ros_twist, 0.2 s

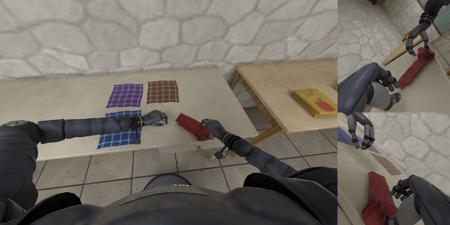R 399 -238 851, 40 19 -90, 81 39 44, 46, tips 15 13 125, 21 73 125, 4 74 126, -13 74 121, -28 76 109. L 452 -6 874, 18 -50 -85, -29 80 -53, 8, tips 15 -35 124, 21 -58 125, 4 -59 126, -12 -59 122, -28 -61 109. Base. Head -5 55. Camera 122 -6 1454, 57 -5 -82, -9 -100 0

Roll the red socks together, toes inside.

right_twist: {linear: {x: -0.005, y: -0.004, z: 0.055}, angular: {x: 0.07, y: -0.11, z: -0.14}}
right_gripper: {position: 0.042}
right_thumb: {thumb_x: 0.000, thumb_y: 0.021, thumb_z: 0.000}
right_index: {index_x: 0.000, index_y: 0.000, index_z: 0.000}
right_middle: {middle_x: 0.000, middle_y: 0.000, middle_z: 0.000}
right_ring: {ring_x: 0.000, ring_y: -0.006, ring_z: 0.000}
right_little: {little_x: 0.000, little_y: 0.000, little_z: 0.000}
left_twist: {linear: {x: 0.000, y: 0.000, z: 0.000}, angular: {x: 0.00, y: 0.00, z: 0.00}}
left_gripper: {position: 0.009}
left_thumb: {thumb_x: 0.000, thumb_y: 0.000, thumb_z: 0.000}
left_index: {index_x: 0.000, index_y: 0.000, index_z: 0.000}
left_middle: {middle_x: 0.000, middle_y: 0.000, middle_z: 0.000}
left_ring: {ring_x: 0.000, ring_y: 0.000, ring_z: 0.000}
left_little: {little_x: 0.000, little_y: 0.000, little_z: 0.000}
cmd_vel: {linear: {x: 0.000, y: 0.000}, angular: {z: 0.00}}
head: {pan: 0.00, tilt: 0.00}
